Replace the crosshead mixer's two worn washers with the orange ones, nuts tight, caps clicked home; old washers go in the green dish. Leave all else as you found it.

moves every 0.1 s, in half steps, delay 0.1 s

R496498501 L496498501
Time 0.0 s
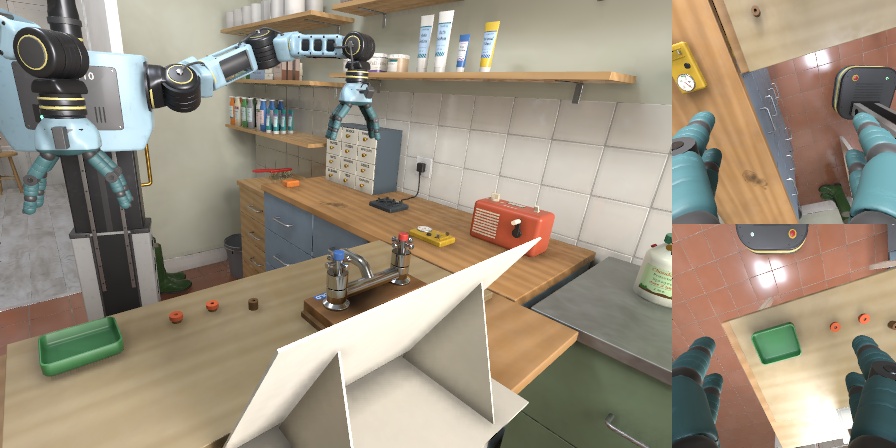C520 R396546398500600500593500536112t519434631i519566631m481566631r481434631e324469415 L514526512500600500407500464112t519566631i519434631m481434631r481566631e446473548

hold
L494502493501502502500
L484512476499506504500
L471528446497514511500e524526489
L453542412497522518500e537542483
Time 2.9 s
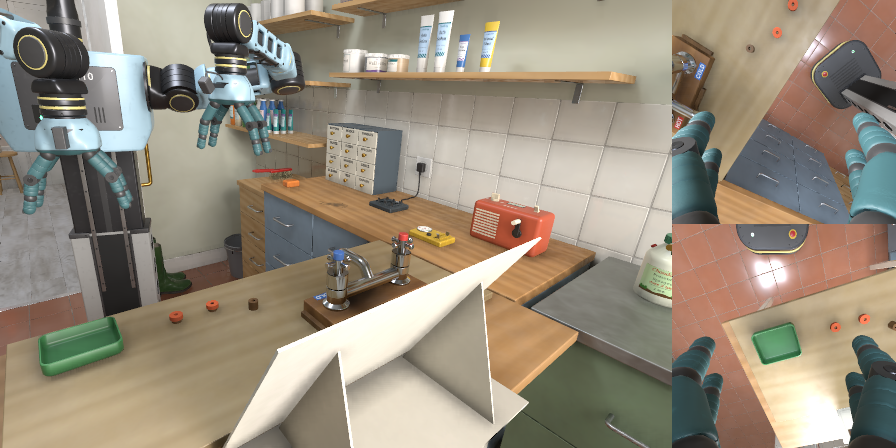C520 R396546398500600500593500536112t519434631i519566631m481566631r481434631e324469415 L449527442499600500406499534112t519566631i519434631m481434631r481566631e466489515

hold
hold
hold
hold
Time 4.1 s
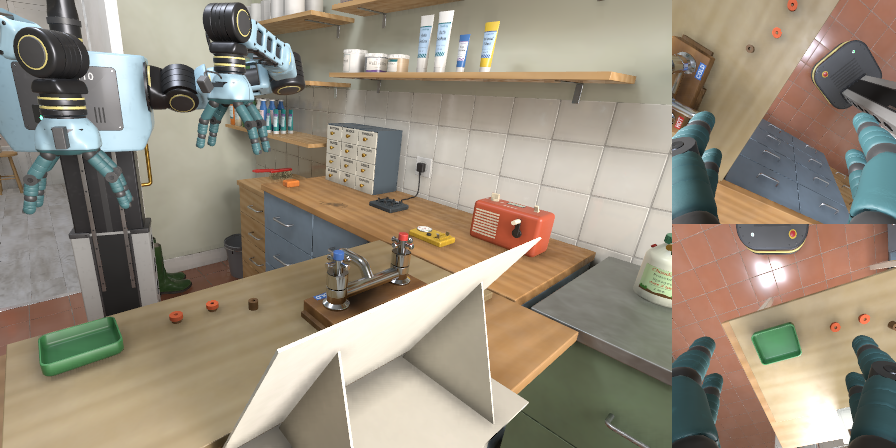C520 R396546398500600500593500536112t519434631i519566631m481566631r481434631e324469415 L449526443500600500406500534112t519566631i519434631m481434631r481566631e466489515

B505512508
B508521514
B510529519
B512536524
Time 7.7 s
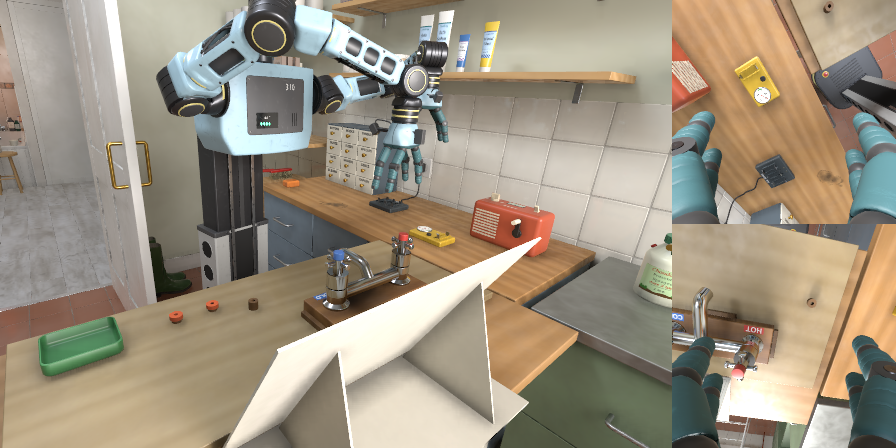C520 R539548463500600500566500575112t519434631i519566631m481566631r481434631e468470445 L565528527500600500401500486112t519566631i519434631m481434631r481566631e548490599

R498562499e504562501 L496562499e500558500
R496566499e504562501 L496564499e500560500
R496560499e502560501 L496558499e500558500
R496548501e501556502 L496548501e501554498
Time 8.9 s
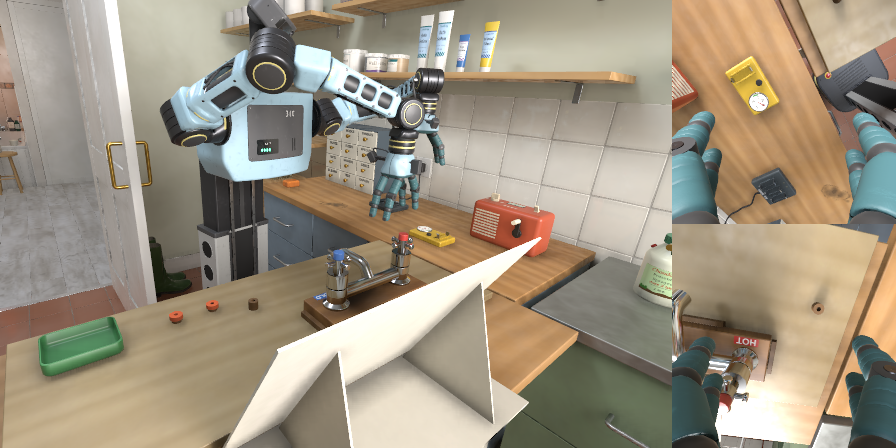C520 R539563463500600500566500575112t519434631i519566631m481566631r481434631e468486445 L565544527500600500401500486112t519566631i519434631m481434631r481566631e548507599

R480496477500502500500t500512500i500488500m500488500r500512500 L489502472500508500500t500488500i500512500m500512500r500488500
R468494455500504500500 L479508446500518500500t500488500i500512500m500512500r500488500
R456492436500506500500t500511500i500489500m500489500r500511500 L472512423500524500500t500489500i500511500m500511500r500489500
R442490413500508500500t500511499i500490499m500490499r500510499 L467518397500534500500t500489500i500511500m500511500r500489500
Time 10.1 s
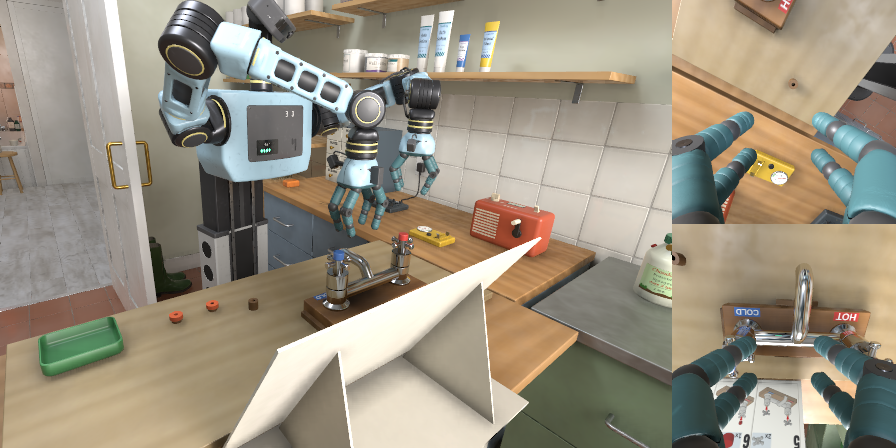C520 R512561422501600501576499565046t519469631i519532631m481532631r481468631e440482421 L551554476500600502410499543047t519531631i519468632m481468632r481532632e555493555

R452512431499508502500t500506499i500494499m500494499r500506499e456536463 L455530357496548499500t500494499i500506499m500506499r500494499
R465514452t500501500i500498500m500498500r500502500e472528475 L458530368496544499500t500499500i500501500m500501500r500499500
R477516471498504501500t500499500e483522484 L463526384496540499500i500501500m500501500r500498500
R488512487i500501500m500501500r500499500 L469524405496534499500
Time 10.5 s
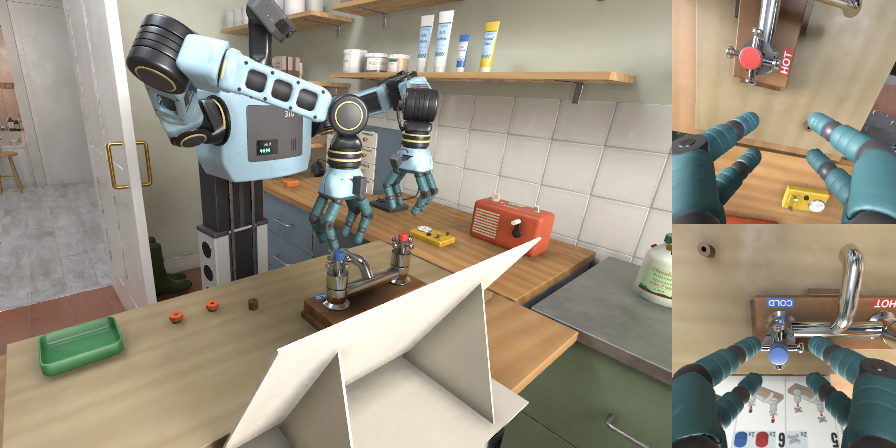C520 R504563410500600500578500562039t519473631i519528631m481528631r481472631e430488413 L544559452499600502425498566041t519528631i519471631m481471631r481529631e549496530

L474522422496528499500
L481520443498522499500
L486516460498516499500
L492512480
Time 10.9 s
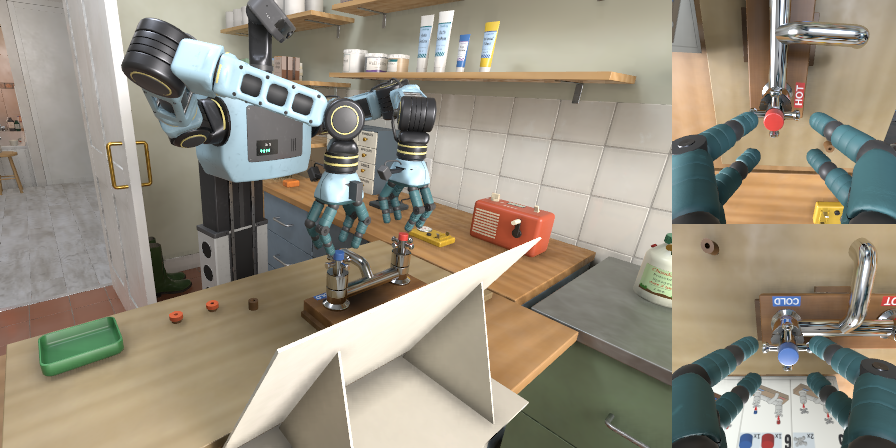C520 R503564409500600500579500562042t519471631i519529631m481529631r481471631e429490412 L539563439499600501436499577042t519529631i519471631m481471631r481529631e541502516

hold
hold
hold
L501498504
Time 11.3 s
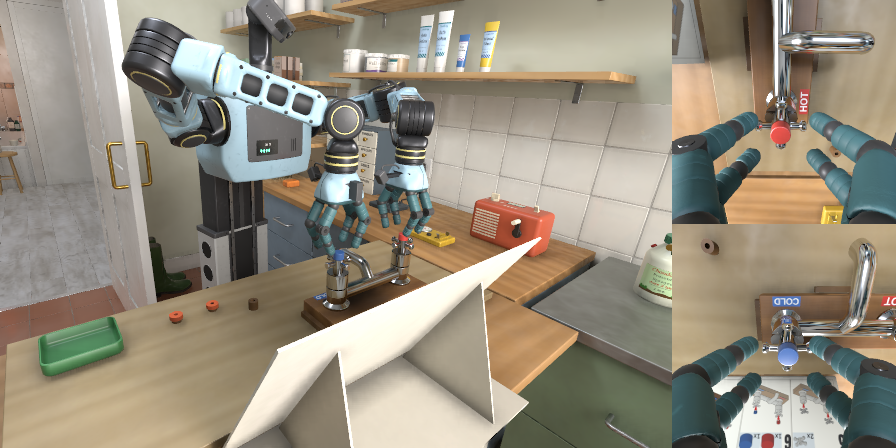C520 R503564409500600500579500562042t519471631i519529631m481529631r481471631e429490412 L539564436500600500438500579042t519529631i519471631m481471631r481529631e538504513

hold
hold
hold
R499498504 L502498506
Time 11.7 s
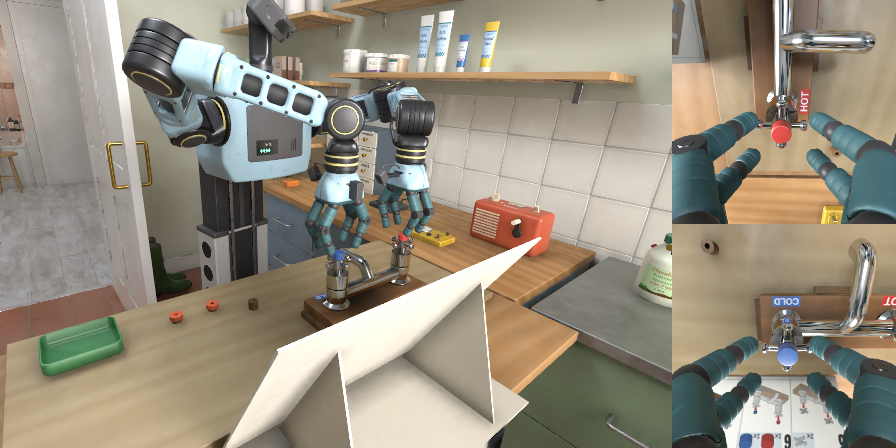C520 R503564409500600500579500562042t519471631i519529631m481529631r481471631e429490412 L539564436500600500438500579042t519529631i519471631m481471631r481529631e539504513

L504498505
hold
hold
L499500504
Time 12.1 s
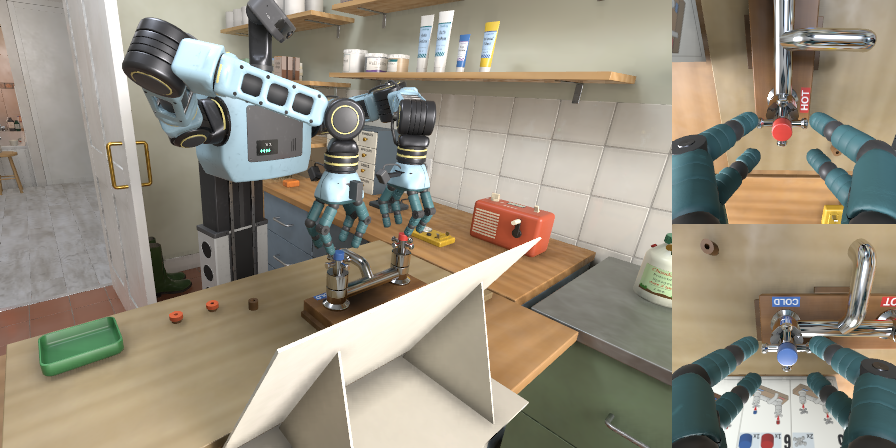C520 R503564409500600500579500562042t519471631i519529631m481529631r481471631e429490412 L539564437500600500438500579042t519529631i519471631m481471631r481529631e539504513

hold
hold
hold
hold
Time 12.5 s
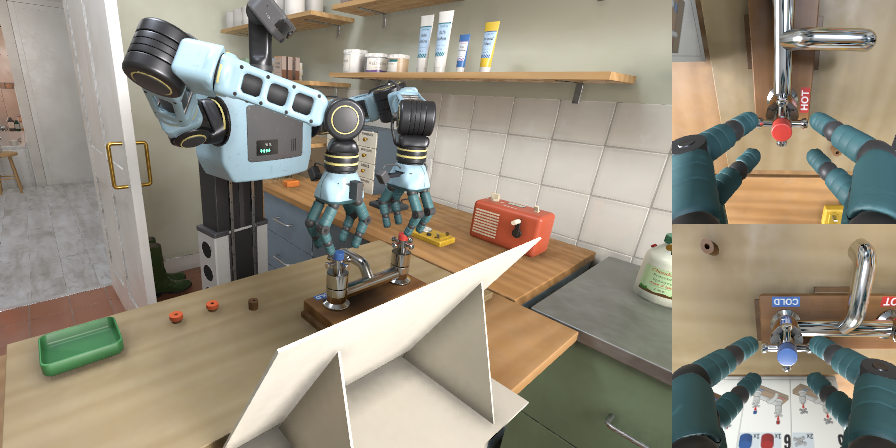C520 R503564409500600500579500562042t519471631i519529631m481529631r481471631e429490412 L539564437500600500438500579042t519529631i519471631m481471631r481529631e539504513

R503516503500498500500t500502500i500497500m500497500r500503500 L503518503500498500500t500497499i500503499m500503499r500497499
R506536505t500506499i500491498m500491498r500509498 L505536503500496500500t500494498i500508498m500508498r500492498
R507548504500496500500t500502499i500497499m500497499r500503499 L505550503t500498500i500503500m500503500r500497500
R505548503t500499500i500501500m500501500r500499500e514530490 L504550501t500501501i500499501m500499501r500501501
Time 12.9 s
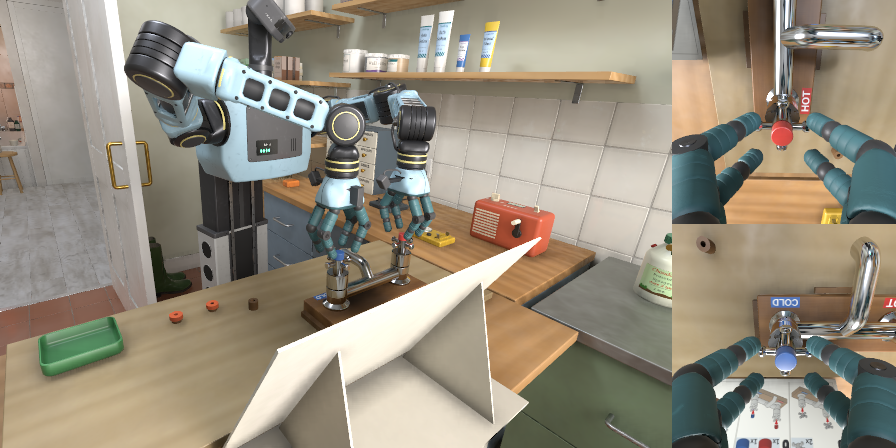C520 R504568409500600500578500563034t519474631i519525630m481525630r481475630e430491412 L540568437500600501437499578035t519525630i519475630m481475630r481525630e539505513

R501546504e509536487 L501548504i500497501m500497501
R499544502e507534488 L499546504
R497544503 L497546505
R499542502 L499544504
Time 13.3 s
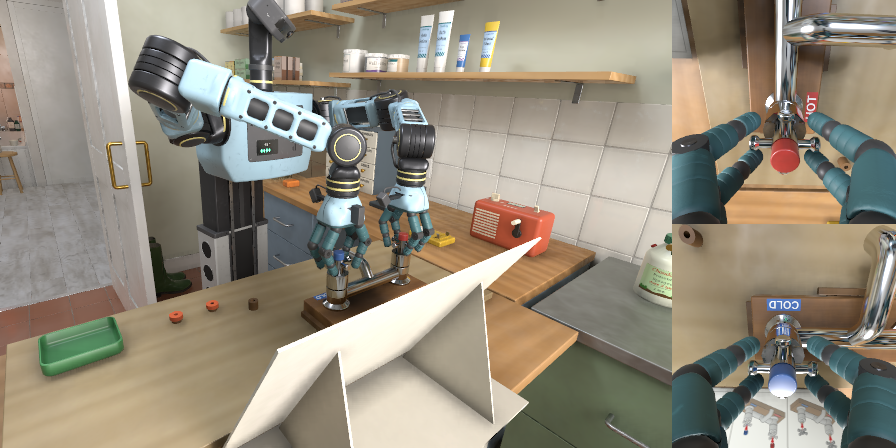C520 R504576409500600500577500563038t519472631i519527631m481527631r481473631e431496410 L540576437500600501437499578039t519527632i519473631m481473631r481527631e539509513

R499534504 L499536502
R499524502 L499526504
R499512502
L499504504
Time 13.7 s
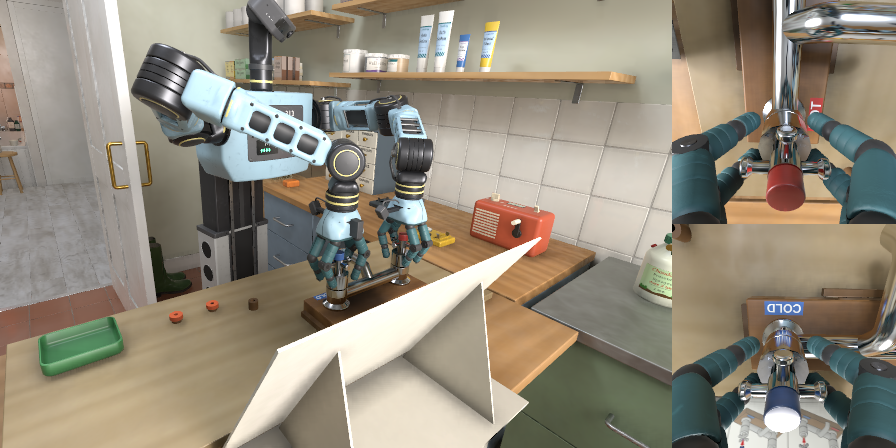C520 R504582409500600500577500563039t519472631i519527631m481527631r481473631e433498410 L540582437500600500437499578039t519527632i519473631m481473631r481527631e539512512

hold
hold
hold
hold
